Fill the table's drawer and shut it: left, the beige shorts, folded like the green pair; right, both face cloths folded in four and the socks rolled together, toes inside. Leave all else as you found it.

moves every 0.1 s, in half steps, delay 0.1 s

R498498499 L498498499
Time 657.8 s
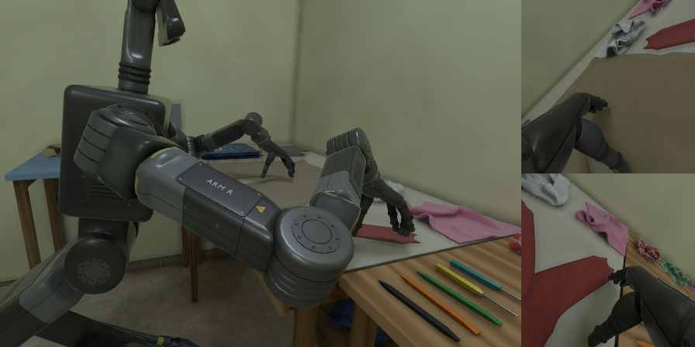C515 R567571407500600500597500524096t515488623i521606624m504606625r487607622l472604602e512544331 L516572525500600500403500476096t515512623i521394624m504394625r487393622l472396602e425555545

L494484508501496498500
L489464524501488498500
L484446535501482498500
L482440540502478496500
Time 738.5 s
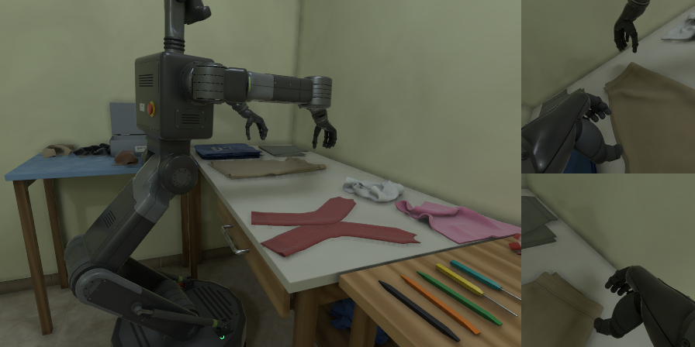C515 R568552588489599513578500563057t515511624i521583626m504583626r488583622l472586609e541495488 L494548606506599484405501468058t515490624i521417625m504417625r487417621l472415609e396478631

R499496497
hold
L499498497
hold
hold
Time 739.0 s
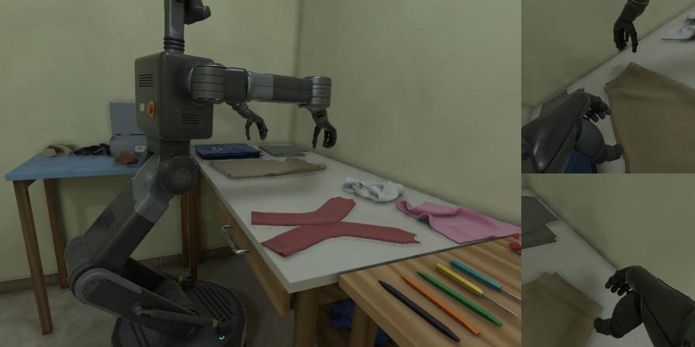C515 R568552588489599513578500562057t515511624i521583626m504583626r488583622l472586609e540495489 L494548606506599484405501468058t515490624i521417625m504417625r487417621l472415609e396478631

R502498496502500501500 L538498504498498499500
R505500494504500500500 L575500510497498497500
R508504493506500501500 L592504511497496497500
R508508493505498502500 L587508511497496497500e580504488
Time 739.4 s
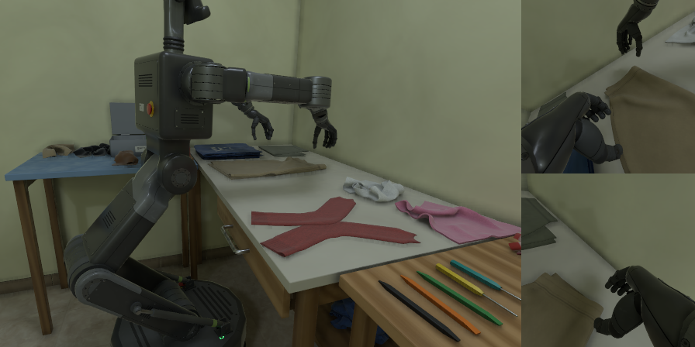C515 R569552588489598515578499562057t515511624i521583626m504583626r488583622l472586609e540495488 L503549608507598483406501467058t515490624i521417625m504417625r487417621l472415609e403478630

R504508495505498502500 L585508512496496494500e575504486
R502508495506500501500 L580508512496496494500e568512485
R502510495506500501500 L574512512495496496500e565518483
R502510496506500501500 L570514510495496496500
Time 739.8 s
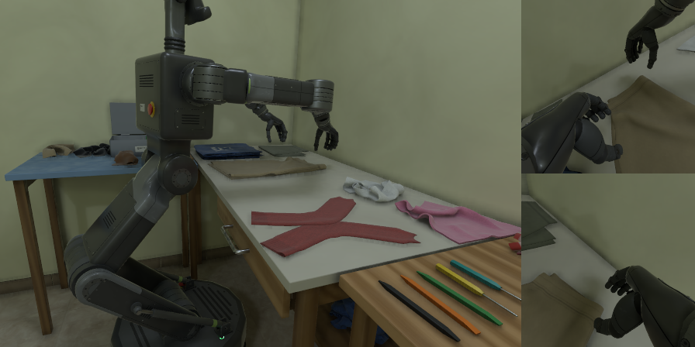C515 R570554588488597519578497563057t515511624i521583626m504583626r488583622l472586609e541497486 L521551611510597480407503464058t515490624i521417625m504417625r487417621l472415609e418479628

R502512496506498501500 L568516509498496495500
R502518496505498502500 L567520508498496495500
R503514497505500502500 L561518510498496495500
R501514498504500500500 L558518509496496494500
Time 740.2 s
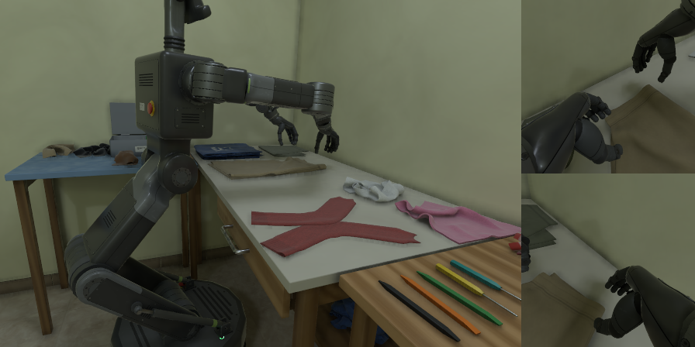C515 R571558587486596523577496563057t515511624i521583626m504583626r488583622l472586609e541499484 L535555613513597478408504462058t515490624i521417625m504417625r487417621l472415609e430484624

R501518498 L556522508
R500520500 L556526508
R500524500 L554532507
R499526502 L549536507
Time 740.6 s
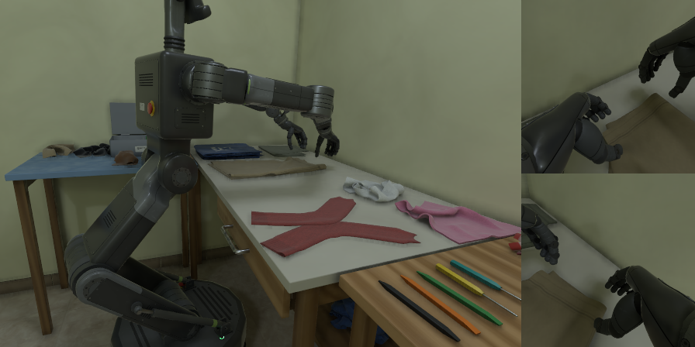C515 R572562588487596524577495563057t515511624i521583626m504583626r488583622l472586609e541502484 L548560615515596476408505461058t515490624i521417625m504417625r487417621l472415609e440492619

R497528501 L537536506
R497526501 L525534503
R498526499502500501500 L511530500
R498524499 L503528499
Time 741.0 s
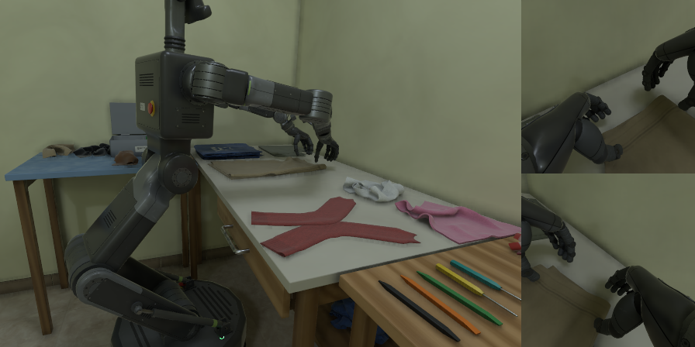C515 R572568588486596524577495563057t515511624i521583626m504583626r488583622l472586609e540505485 L555568616515596476408505461058t515490624i521417625m504417625r487417621l472415609e449501611

R498522499500500500500 L497524501
R496522498 L496522498e508510493
R496514498 L498510499e507504494
hold
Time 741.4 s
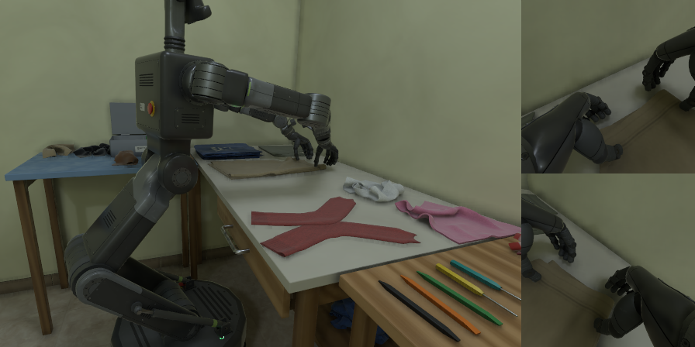C515 R572574588486596524577495564057t515511624i521583626m504583626r488583622l472586609e539508486 L555574617516596476408505461058t515490624i521417625m504417625r487417621l472415609e451505610

hold
R498496499 L496498498
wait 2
L496496498
hold
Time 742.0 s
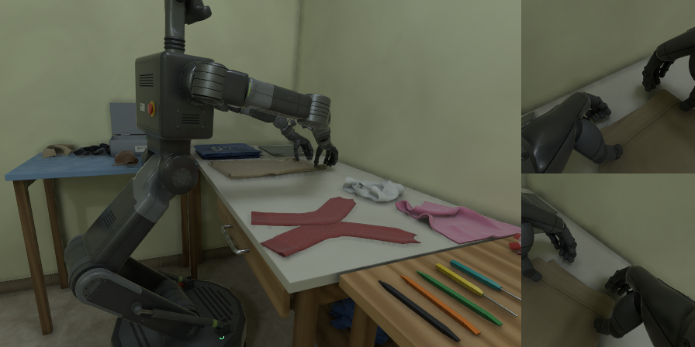C515 R572574588486596525577495563057t515511624i521583626m504583626r488583622l472586609e539508486 L555574617516596477408505461058t515490624i521417625m504417625r487417621l472415609e451505609

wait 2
R498498499 L496498498
R497504501 L496504498
R497510503 L495510498
R496510505 L495514498
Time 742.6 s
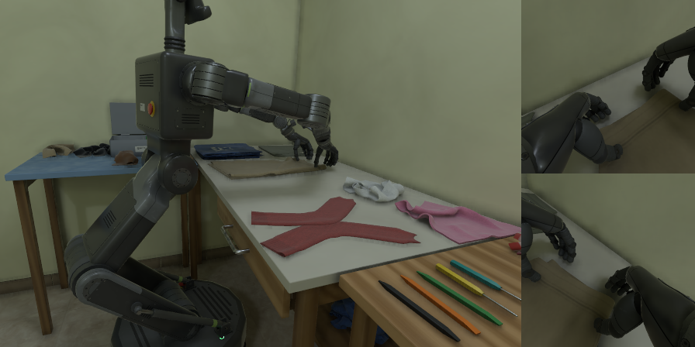C515 R572574588486596525577495563057t515511624i521583626m504583626r488583622l472586609e539509487 L555574617516596477408505461058t515490624i521417625m504417625r487417621l472415609e451505610

R497506503 L495514498
R497502501 L496510498
R497502501 L497508497
R497502501t501500501 L497508497t499500500
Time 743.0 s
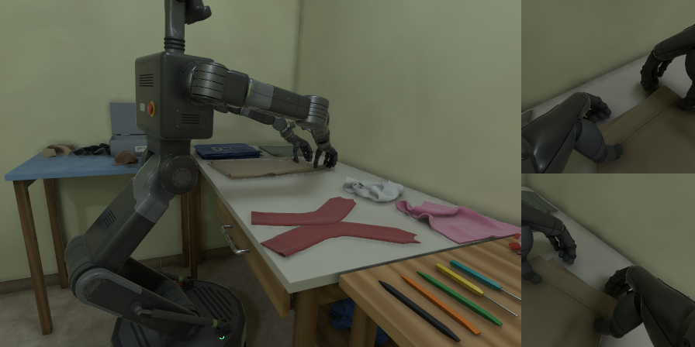C515 R571576589486596525577495563057t515510624i521583626m504583626r488583622l472586609e538510488 L555576617516596477408506461057t516489624i521417625m504417625r487417621l472415609e451507609

R498502499
R498502499
R498504499 L497506497t498501500
hold
R498504499
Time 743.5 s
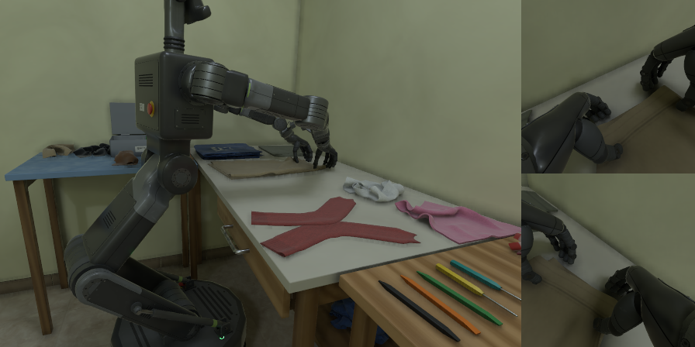C515 R571576589486596525577495564057t515511625i521583626m504583626r488583622l472586609e538510488 L555577616516596476408505461057t516489624i521417625m504417625r487417621l472415609e451507609

Rt500500499 L498504499
Lt499501501
hold
Rt499501500
Rt499504501i500498500m500496500r500497500l500497500 L496506498t499498500i500503500m500503500r500503500l500503500
Rt499506501i500495500m500494500r500495500l500495500 Lt500496500i500505500m500505500r500505500l500505500
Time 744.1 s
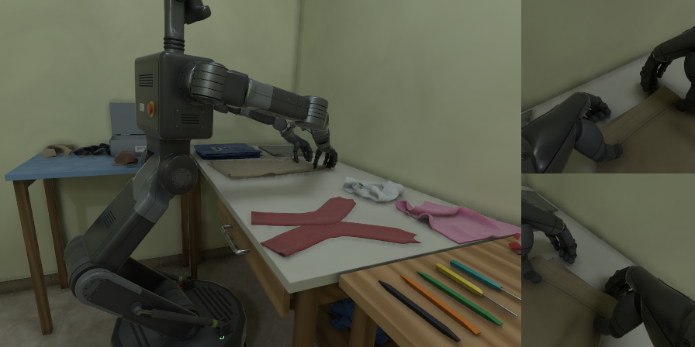C515 R571576589486596524577495564057t516510624i521583626m504583626r488583622l472586609e538510488 L555576616516596476408505461057t515489625i521417625m504417625r487417621l472415609e451507609

Rr500495500l500495500 Li500505500m500505500r500505500
Rt500504500i500495500m500494500r500495500l500495500 Lt500496500i500505500m500505500r500505500l500505500
Rt500504500i500495500m500494500r500495500l500495500 Lt500496500i500505500m500505500r500505500l500505500
Ri500495500m500494500r500495500l500495500 Lt499496500i500505500m500505500r500505500l500505500
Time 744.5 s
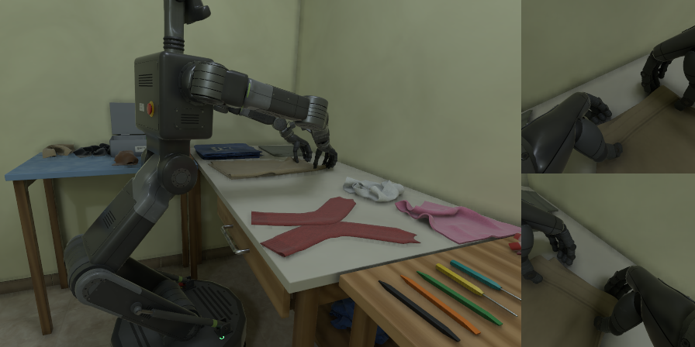C515 R571576589486596524577495564048t515513625i521577626m504576626r488577622l472580609e538510488 L554576616515596476408505461050t516487625i521423625m504423626r487422621l472421609e451507609

Rt499504500i500494500m500494500r500495500l500495500 L499504497t499495500i500505500m500505500r500505500l500505500
Rt499505500i500494500m500494500r500495500l500495500 Li500505500m500505500r500505500l500505500
Rt499506500i500494500m500494500r500495500l501495500 Lt499494500i500505500m500506500r500505500l500505500
Rt499507500i500494500m500494500r500495500l501495500 L498506499t500493500i500505500m500506500r500504500l500505500
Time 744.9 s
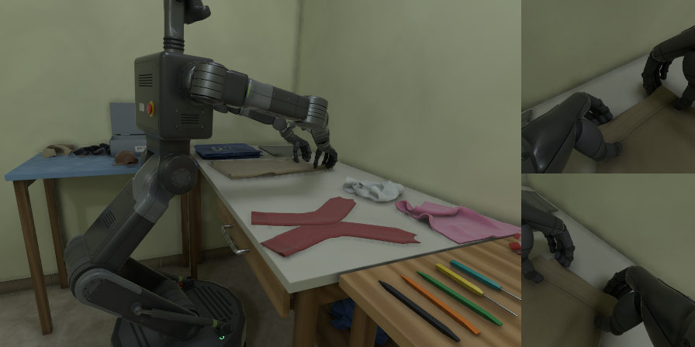C515 R571576589486596524577495564040t516514625i521570626m504568626r488571622l472573609e538510488 L554576616515596476408505461042t515486625i521429625m504429626r487429621l472428609e451507609

R497504497t499508499i500494499m500494499r500495500l500495500 L496504498i500505500m500506500r500504500l500505500
R495504496t499508499i500494499m500494499r500495500l500495500 L495504498t499492499i500505500m500506500r500504500l500505500
R495504496t499508499i500495500m500494499r500495500l500495500 L493506497t499492499i500505500m500506500r500505500l500505500
R495504496t499507500m500494500r500495500l500495500 Lt499492500i500505500m500506500r500505500l500506500
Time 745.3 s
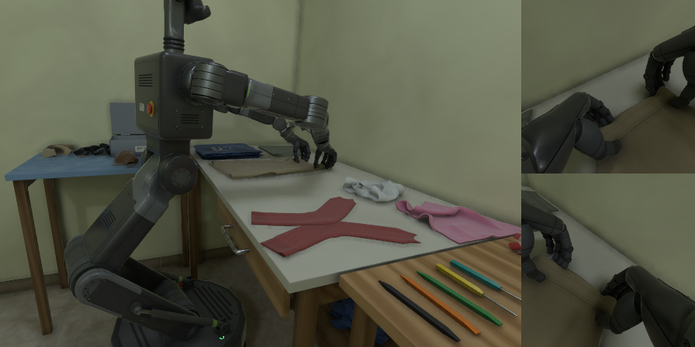C515 R571576589486596524577495564028t516519625i521563625m504561626r488564622l472566609e538510488 L554576616515596476408505461031t516482625i521435625m504436626r487434621l472434609e450507609

R495502496t499506500i500496500m500495500r500495500l500495500 L493504497t499493500i500506500m500506500r500505500l500506500
R495504496t499507500i500495500m500495500r500495500l500495500 Lt499492500i500506500m500507499r500505500l501506500
R495504496t499508500i500495500m500494500r500495500l500495500 L493506497t499498499i500506500m500507499r500505500l501506500
R496504494t500509499i500494499m500493499r500495500l500495500 L493506497i500507499m500507499r500506500l500506500
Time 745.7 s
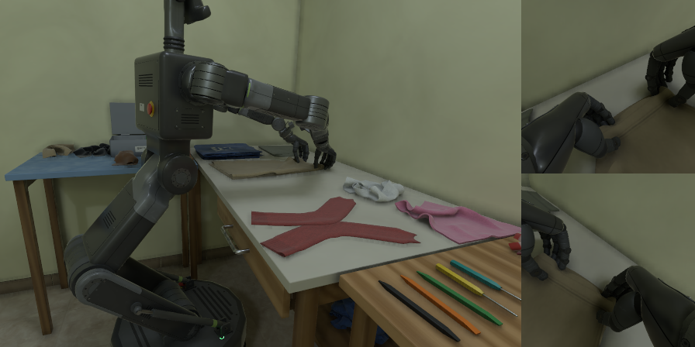C515 R570576588486596525577495564018t515524625i521558626m504556626r488558622l472560609e538510487 L553576616516596476408505461020t516477625i521442626m504443626r487439622l472441609e449506610

R496506494t500510499i500493499m500493499r500494500l500495500 L493506497i500507499m500506499r500506500l500506500
R496506494t500505499i500493499m500494499r500494500l500494500 L493506497i500506499m500506499r500506500l500506500
R494506493i500494499r500494500l500494500 L491506496i500505499m500505499r500506499
R494506493i500494498m500498498r500495499 L491506496t499497500m500502499r500507499
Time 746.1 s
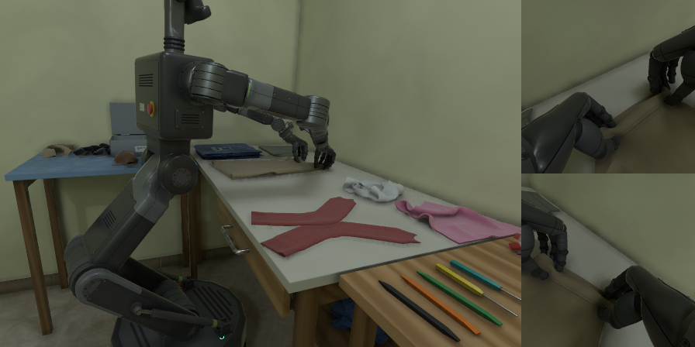C515 R569576588486596525577495564009t516528625i521553626m504551627r488552622l472553609e539510486 L553576615516596476408506461013t516477624i521449626m504450626r487446622l472449610e449505611

R494506493t499510498i499496499m501496498 L490506498t500485497i499506498m501503498
R494506493t501522493i499491496m501493496 L490506498t501473493i498512495m501507497
R494506493t502532487i498485493m501490495 L491506496t503465487i498517492m501510495
R494506493t502532486i498483492m501489494 L493506497
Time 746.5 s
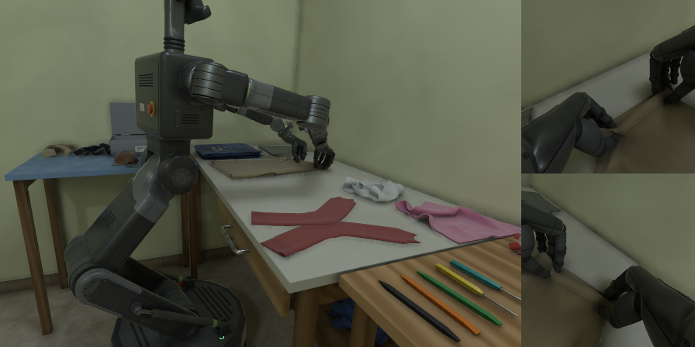C515 R568576587486596525577495564002t517533624i521550625m504549626r488547621l472549609e539510485 L552576615516596476408506461004t516471624i520451625m504452625r487451622l472451609e448505612

L492506499t502469487i499519491m501510495
R497506492m502489495 L492506499
Rt502529487i498482492 Lt502469487i497520490
Rt502530486i497481491
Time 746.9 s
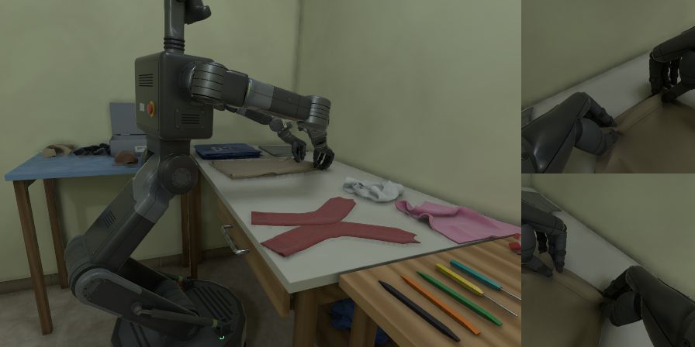C515 R568576587486596525577494564000t517537623i522551625m503548626r488546621l472549609e539510485 L551576614516596476408506461000t517467623i522450626m503454625r487451622l472451609e447504613

Lt502469487
hold
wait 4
R501500494 L494502499501498503500
R499494493 L492496499
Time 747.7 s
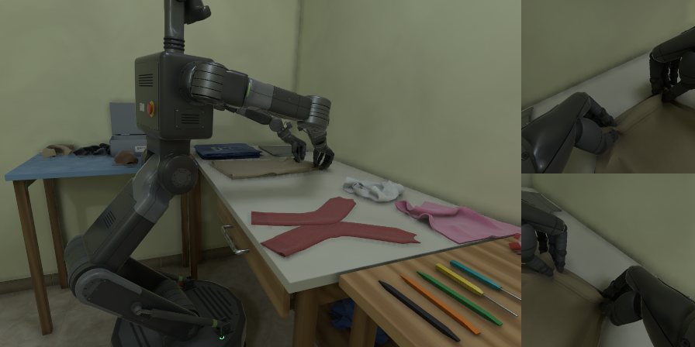C515 R567576587486596525577494564000t517538624i522550626m502548626r488546621l472549609e539510485 L551576614516596476408506461000t517467624i522450626m502454625r487451622l472451609e447504613

R497488492498502499500 L490490498
R493482492 L490484498
R491476491 L488476497
R491474491 L487474494501500503500
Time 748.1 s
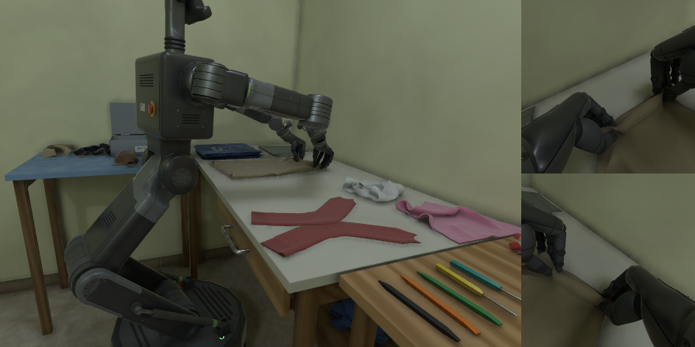C515 R566574586486596524577495563000t517538623i522550626m502547626r488546621l472549609e540509483 L550574614515596477408505460000t517466624i522449626m502454625r487452621l472451609e446502614

R491472491 L487472494
R488472492 L485472495
R484470491 L482470492
R483466490 L480466491
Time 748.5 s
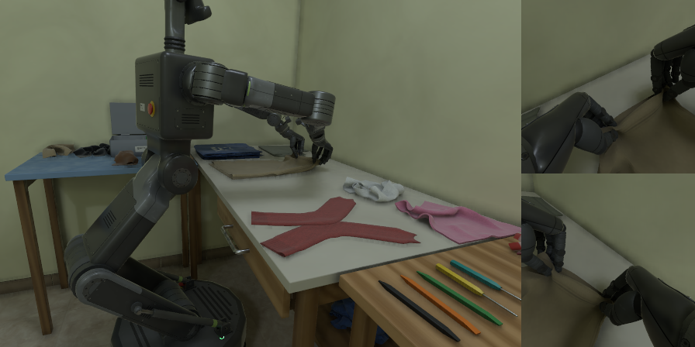C515 R564569585487596524577495563000t517538623i522550626m502547626r488546621l472549609e541506481 L547569612514596477408504460000t517466623i522449626m502454625r487452621l472451609e444497616

R480462486 L478464490
R476462485 L475460488e478466514
R474460484 L473460488e481466513
R474456484 L472456485e476466513
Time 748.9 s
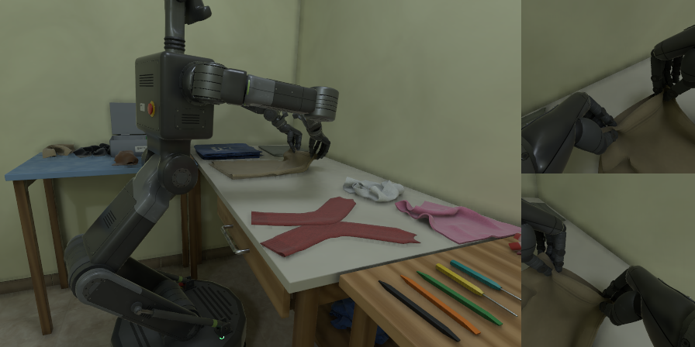C515 R560562582487596525577495563000t517538623i522550626m502547626r488546621l472549609e543503477 L543562610515596477408504460000t517466623i522449626m502454625r487452621l472451609e440491619

R471454482 L468454483e472464514
R471456482 L470454484
R479472488 L478470490
hold
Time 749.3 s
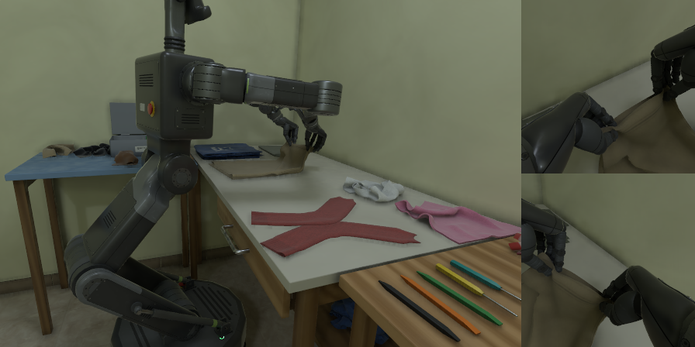C515 R555553579487596525577494563000t517538623i522550626m502547626r488546621l472549609e544498473 L538554607515596477408504460000t517466623i522449626m502454625r487452621l472451609e435484622

L497498501500500500500
hold
hold
R499496497 L496496498
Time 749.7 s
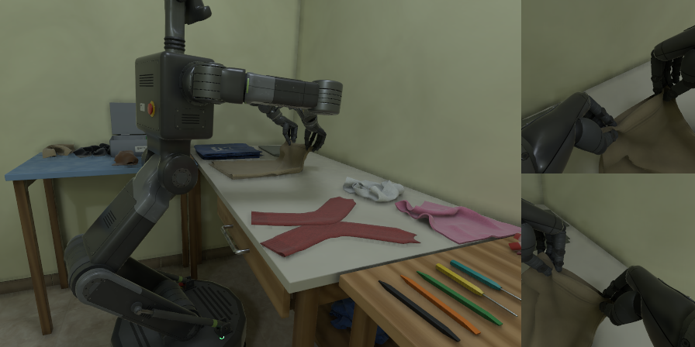C515 R555553579487596524577495563000t517538623i522550626m502547626r488546621l472549609e544498473 L538553607515596477408504460000t517466623i522449626m502454625r487452621l472451609e434483622

hold
R497494497501500498500 L496494498502500496500
R489488495504500491500 L491488496504500491500
R484480493508500482500 L485482493509500484500
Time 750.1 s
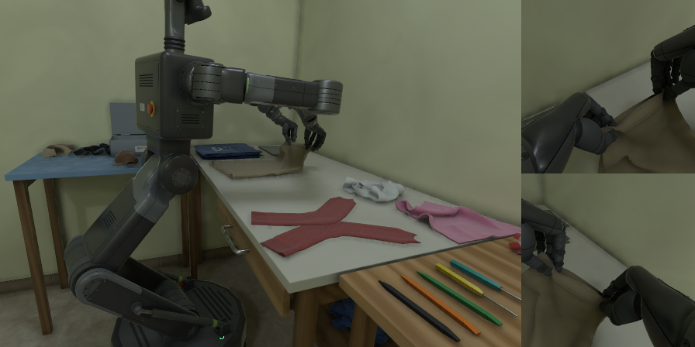C515 R554553579488596525577494563000t517538623i522550626m502547626r488546621l472549609e544498472 L537553607516596478409506460000t517465623i522449626m502454625r487452621l472451609e434483622

R478476490512500479500 L481476489512500479500
R476476489513500477500 L480476486513500475500
R476476489513500477500 L480474486512500475500
R477476492513500477500 L483476488511502476500
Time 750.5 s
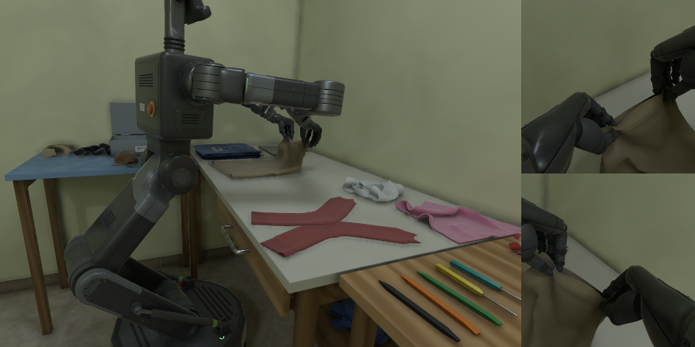C515 R551548577502594533575477562000t517539623i522550626m502547626r488545621l472549609e544499469 L534548605531594486411523461000t517465623i522449626m502454625r487452621l472451609e427485626

R479478493512500479500 L485476489512502479500
R483482494510500483500 L487482490510500483500
R491490496 L492488494505500489500
hold
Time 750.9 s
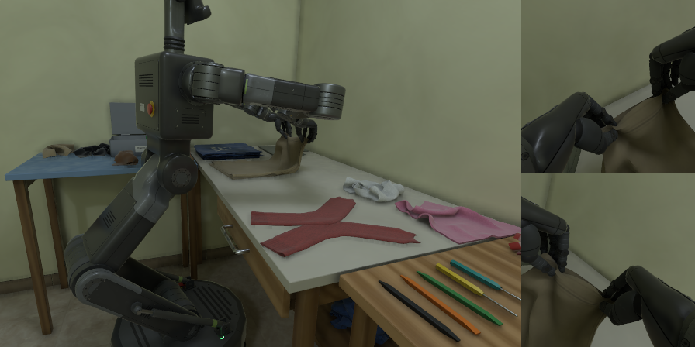C515 R548544576515590540571462559000t517539623i522550626m502547626r488545621l472549609e544501466 L532544603543590493415538464000t517465623i522449626m502454625r487452621l472451609e420492628

R498498499
hold
hold
hold
B499500500
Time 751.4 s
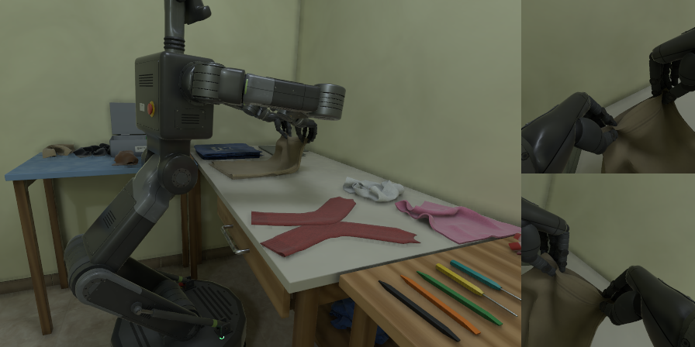C515 R548544576515590540571462559000t517539623i522550626m502547626r488545621l472549609e544501466 L532544603544589492415539464000t517465623i522449626m502454625r487452621l472451609e419493629

B492501500
B481503500
B467504500
B456506500
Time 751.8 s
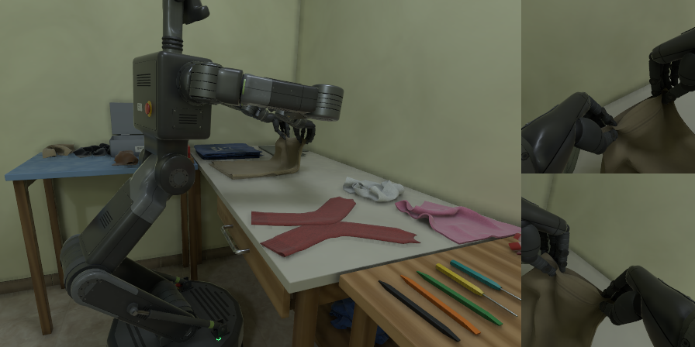C515 R544545574515591540571463559000t517539623i522550626m502547626r488545621l472549609e541501464 L529545601544590492415538464000t517465623i522449626m502454625r487452621l472451609e416493627

B446507499
R497496497 B439508499
B434508500
B435509500
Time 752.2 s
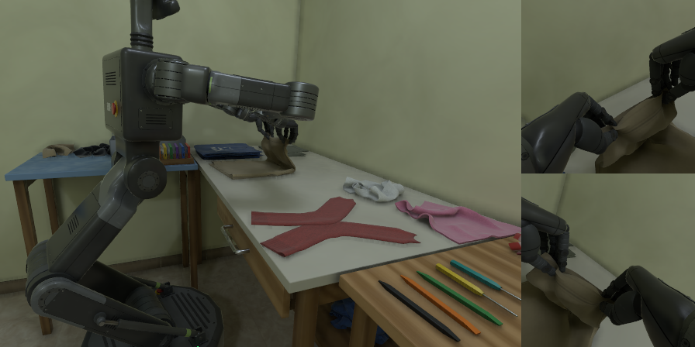C515 R523544562515590540571462559000t517539623i522550626m502547626r488545621l472549609e523501453 L507544589544589492415539464000t517465623i522449626m502454625r487452621l472451609e397493616

B437509500
B441508499
B449506500
B460505500
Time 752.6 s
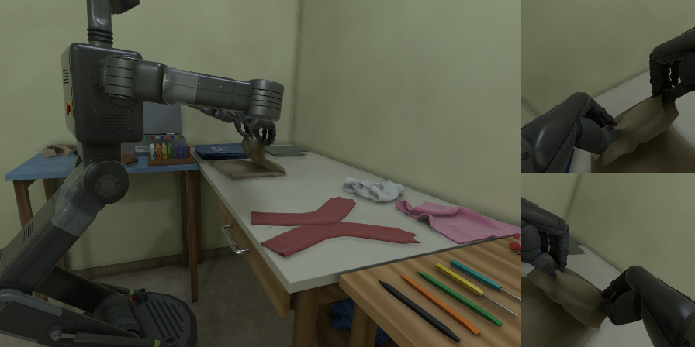C515 R500544549515590540571462559000t517539623i522550626m502547626r488545621l472549609e499501441 L485544576544589492415539464000t517465623i522449626m502454625r487452621l472451609e374493603

B472504500
B485502499
hold
hold
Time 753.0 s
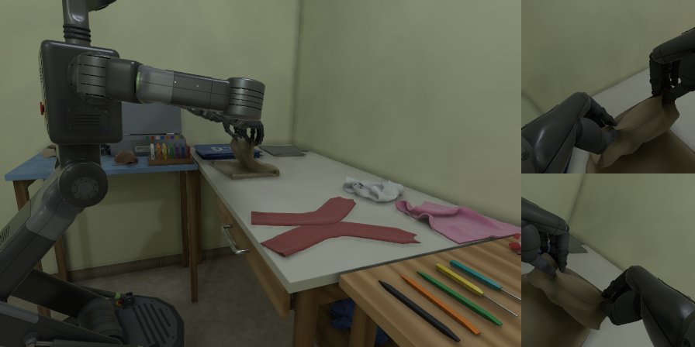C515 R491544544516590540571462559000t517539623i522550626m502547626r488545621l472549609e488501434 L475544571544589492415539465000t517465623i522449626m502454625r487452621l472451609e363493597

hold
hold
hold
hold
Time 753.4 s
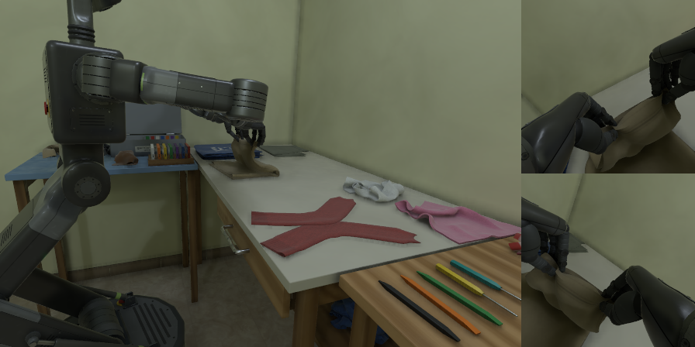C515 R492544544515591540571462559000t517539623i522550626m502547626r488545621l472549609e488501434 L477544571544590492415539465000t517465623i522449626m502454625r487452621l472451609e364493597

hold
hold
hold
hold
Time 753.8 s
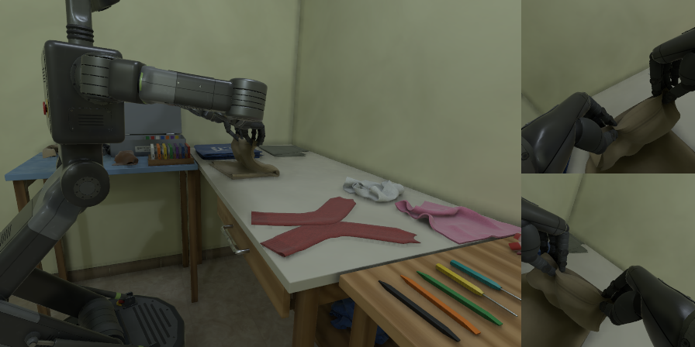C515 R492544544515590540571462559000t517539623i522550626m502547626r488545621l472549609e488501434 L476544571544589492415539464000t517465623i522449626m502454625r487452621l472451609e363493597

hold
R491506496495500496500 L489506495502500496500
R484514493493500490500 L484514493503500493500
R476518494492498490500 L480520491504498491500
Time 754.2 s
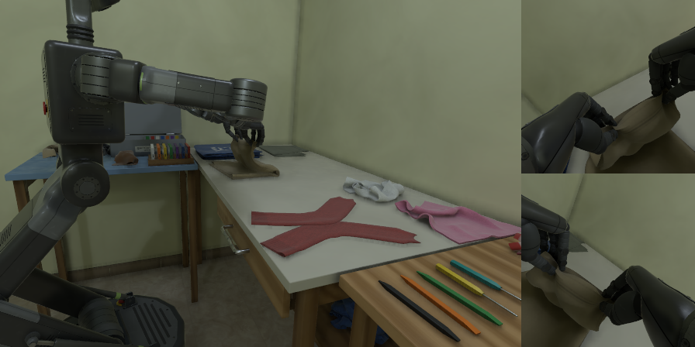C515 R491545544517591538570462560000t517539623i522550626m502547626r488545621l472549609e488501434 L475546571545589493415540465000t517465623i522449626m502454625r487452621l472451609e363494597

R479520493490498489500 L481520489506498492500
R479522493490500489500 L479522488506500492500
R479522493491500487500e500486524 L479522488504500491500
R476522494490498489500e501448538 L480524491504500491500
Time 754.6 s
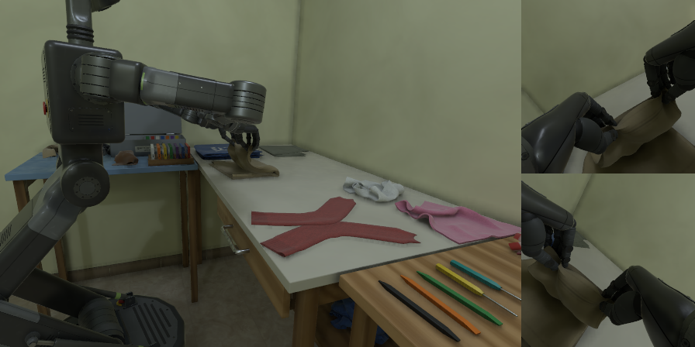C515 R487550542524592532567460563000t517539623i522550626m502547626r488545621l472549609e488503437 L472550569551586497418547466000t517465623i522449626m502454625r487452621l472451609e359501598

R479522493490498489500e498424548 L481524489504500491500
R480524491490500489500e493428554 L480526491506500492500
R483528490492500490500e486442555 L481528489506498492500
R482526492493500492500e482440560 L481528489504498491500
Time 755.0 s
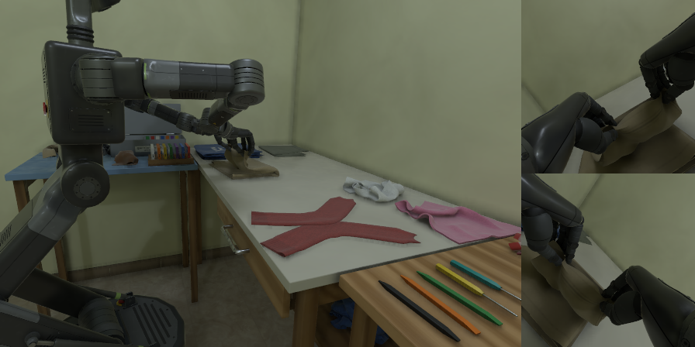C515 R483556541532591526563459566000t517539623i522550626m502547626r488545621l472549609e487491446 L468556567556583500421553468000t517464623i522449626m502454625r487452621l472451609e355509597

R482526492496500494500e474434567 L482526487504500491500
R481532489497500497500e464440574 L481534489504500491500
R483526490500500496500e461444572 L483528490505500489500
R483532488500500496500e457460575 L481534489506500492500
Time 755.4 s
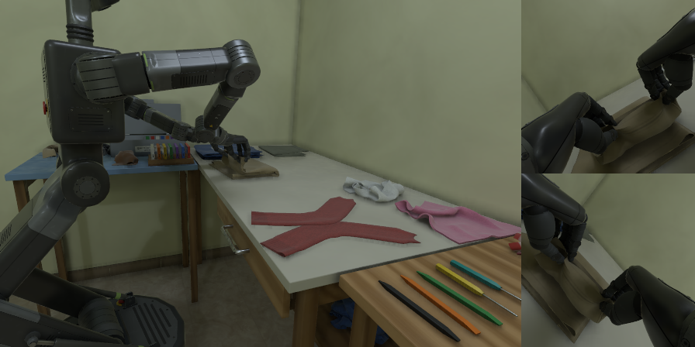C515 R480561539535590524561458567000t517539623i522550626m502547626r488545621l472549609e482478459 L465561566561579503425559469000t517464623i522449626m502454625r487452621l472451609e352516596

R482538487497500497500e460482568 L481540489505500494500
R486530492498502495500e465490559 L484530491506500492500
R484532491e477512542 L483536490504500491500e493522492
R488520492e491514520 L491522491e493518492
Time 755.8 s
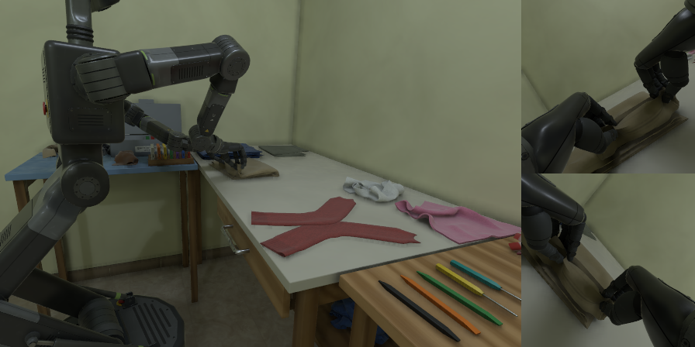C515 R477569537538589524560457567000t517539623i522550626m502547626r488545621l472549609e474473473 L461569564565575505429564471000t517464623i522448626m502454626r487452621l472451609e348524593

R495506496
hold
hold
hold
L498498499
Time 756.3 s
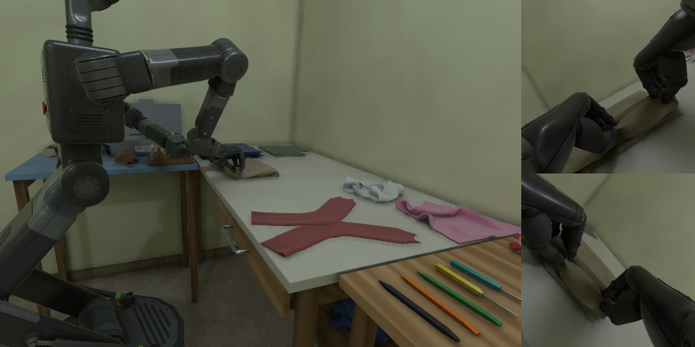C515 R476571537538589523560457567000t517539623i522550626m502547626r488545621l472549609e473475475 L461571563567574506430565472000t517464623i522448626m502453626r487452621l472451609e348526592

Rt502526488i497483492m503493495r499503501l500501500 Lt502474489i496520491m503507496r500499501l500499500
R500498496499498502500t500512494i498496497m501503498r499507501l497509501 L501496498498500504500t500487495i498507497m501497499r499491501l499495500
R502496496t499491500i499513501m500517500r499522502l499521501 L501496498498500505500t498507500i499488500m500483500r500484501l497480501
R502494496498500504500t499481501i500520500m499523500r499524501l500524500e507498490 L501494498497500507500t497516501i499481500m499478500r499477500l500476500
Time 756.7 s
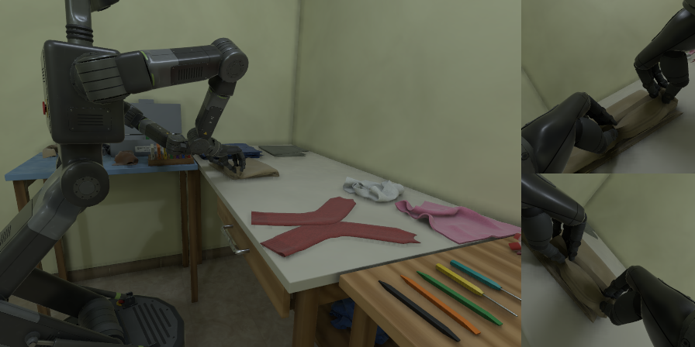C515 R476571537537590523560458568000t516539623i521553626m504551625r487551622l470555610e473474475 L461571563566575505429564471001t517464623i522446627m504449626r487447622l472448610e348526592

R501496498498500504500t499478502i500519500m501521500r501516500l502514499e511506485 L501494498499500508500t498519501i499480498m501482499r501483500
R499496497498500504500t499486501i500513499r501508499l502507499e516506479 L501494498497502507500t499513501m501487499r501489499l501492499
R501496498498500504500t500496501m500504500r501505499l501504499e512506483 L501494498498502505500t500504500i499495499m500494499l501496499
R501496498498500505500i500502500e514504480 L499496497498500505500
